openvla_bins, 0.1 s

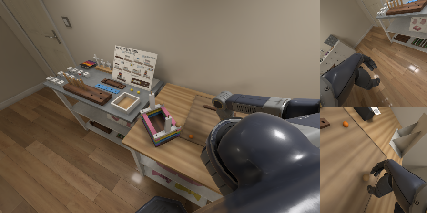R 344 158 651, -19 73 66, 92 37 -15, 37, tips 15 21 124, 24 72 125, 6 73 125, -10 40 66, -21 39 59. L -539 291 274, 0 69 72, 70 52 -50, 32, tips 15 -23 124, 23 -70 125, 7 -70 125, -10 -40 66, -22 -39 59. Base. Head -34 46. Camera 650, 0 -69 -72

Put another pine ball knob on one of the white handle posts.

130 130 130 130 129 130 98 128 128 128 128 128 128 128 128 128 128 128 128 128 128 128 128 128 128 128 128 128 86 128 128 128 128 128 128 128 128 128 128 128 128 128 128 128 128 128 128 128 128
